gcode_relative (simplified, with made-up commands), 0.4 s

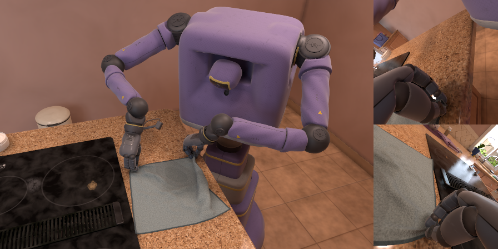R 518 -195 19, 0 0 -100, 98 17 0, 0, tips 18 33 106, 26 45 107, 7 45 107. L 367 -39 18, 0 1 -100, 0 100 1, 0, tips 17 -32 106, 26 -44 107, 7 -44 107. Camera 1125 265 732, -74 -33 -58, -43 90 3

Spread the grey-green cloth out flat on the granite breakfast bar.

T1 G91 G1 X-1.1 Y-1.5 Z6.9 A0.0 B0.0 C0.0 S27.2
T1 M100 (thumb) -1.7 -23.1 4.2
T1 M100 (index) 0.0 19.0 3.1
T1 M100 (middle) 0.0 14.8 1.2
T2 G91 G1 X-1.7 Y-1.0 Z7.5 A0.0 B0.0 C0.0 S27.4
T2 M100 (thumb) -1.0 21.9 3.8
T2 M100 (index) 0.0 -20.4 3.2
T2 M100 (middle) 0.0 -15.9 1.2
